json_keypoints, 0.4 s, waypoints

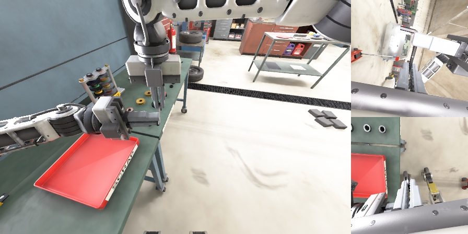R 385 46 282, 0 0 -100, 5 -100 0, 5. L 326 52 278, 4 -100 0, 1 0 100, 6. Base. Head 0 45. Camera 121 0 490, 71 0 -71, 0 -100 0
{"right": {"points": [385.5, 45.8, 401.8, 384.6, 58.6, 281.8, 385.8, 33.3, 281.8]}, "left": {"points": [321.4, 171.7, 278.4, 325.7, 51.8, 291.2, 325.5, 51.8, 265.5]}, "base": [0.0, 0.0, 0.000], "head": [0.001, 0.786]}

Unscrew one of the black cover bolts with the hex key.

{"right": {"points": [385.4, 45.7, 402.1, 384.7, 56.0, 282.1, 385.7, 35.7, 282.1]}, "left": {"points": [321.4, 171.8, 278.4, 325.7, 51.8, 300.2, 325.4, 51.8, 256.6]}}
